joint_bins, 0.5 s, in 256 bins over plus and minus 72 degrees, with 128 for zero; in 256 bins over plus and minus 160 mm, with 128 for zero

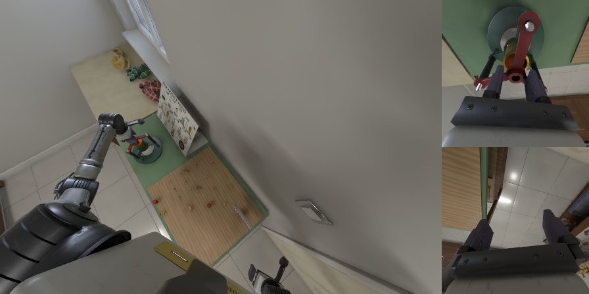R joints -58 15 -6 137 3 -78 15, 50 -250 203, 0 0 -100, 0 -100 0, 94. L joints -11 41 22 79 42 -86 -68, 303 642 202, -1 0 -100, -69 -72 0, 42. Torso joints 617. Base. Head 27 68. Camera 211 26 960, 33 17 -93, 46 -89 0

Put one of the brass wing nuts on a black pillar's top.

128 128 128 128 128 128 128 255 111 123 138 156 129 119 141 70 128 128 128 128 128 128
